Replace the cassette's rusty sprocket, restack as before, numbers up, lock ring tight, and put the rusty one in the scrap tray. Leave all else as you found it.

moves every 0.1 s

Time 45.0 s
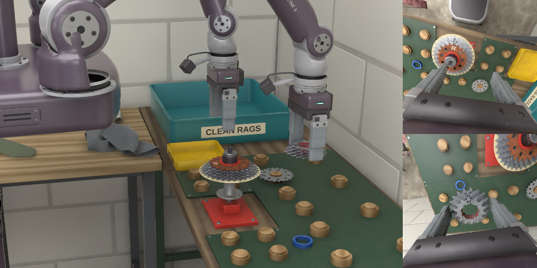C519 R556613561498600501471499596084e510505544 L513612600499600501476499597094e480492606

R533499474 L512510459499501500500
R525499481 L508511474
R517499487 L504511485
R508498494 L501507494
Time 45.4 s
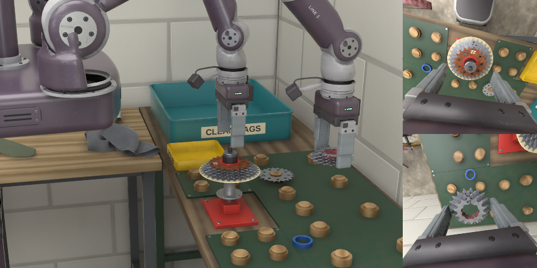C519 R566613553499600500472499596084e516510539 L517616590499600501477499597094e483498597

hold
hold
hold
hold
hold
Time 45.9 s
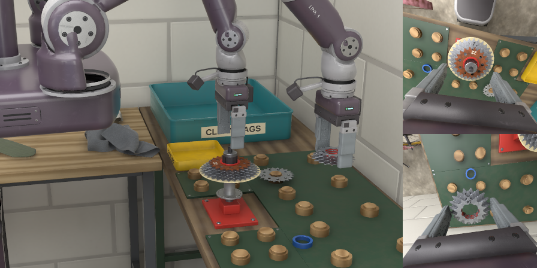C519 R567613553499600500471500596084e516510539 L517617590499600500477500597094e484499597

R499499501
R499499502 L498498501
hold
R498498501
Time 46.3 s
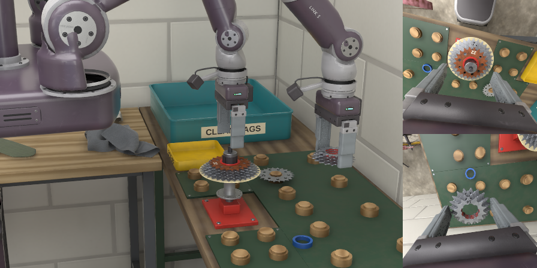C519 R567613553499600500471500596084e516511539 L517617590499600500477500597094e484498597

hold
hold
L499508501
L499517502
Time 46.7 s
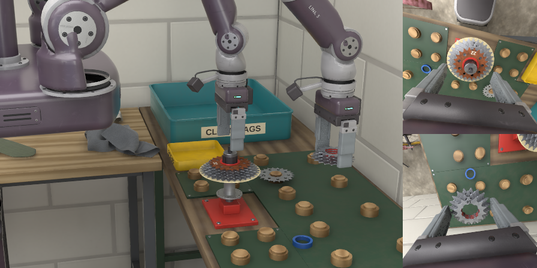C519 R567613553499600500471500596084e516510539 L517619590499600500477500597094e484499597

L499522502
L499522502501500499500
L499519501
L498514500
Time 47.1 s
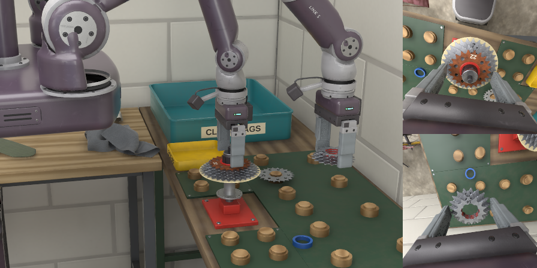C519 R567613553499600500471500596084e516510539 L517629591499600501477499597094e488507596

L499510500
L499507501
hold
hold
